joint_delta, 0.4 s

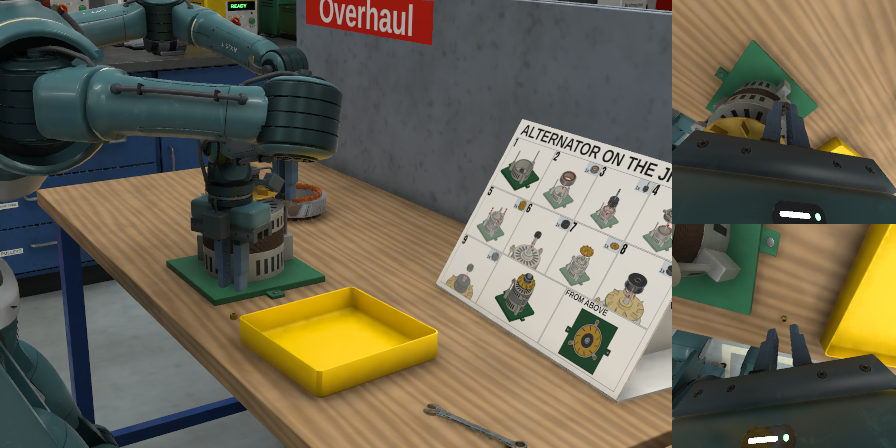R joints 90 43 -111 131 -104 74 -124, 310 -140 62, 0 0 -100, 56 -83 0, 18. L joints 100 16 -107 88 -80 77 -75, 471 30 133, 0 0 -100, 58 -81 0, 9. Torso joints 407. Base. Camera -105 -1289 547, 43 85 -31, 89 -45 1

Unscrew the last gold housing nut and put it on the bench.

R526521516500539514461500 L505499493500506494707491 B500500500
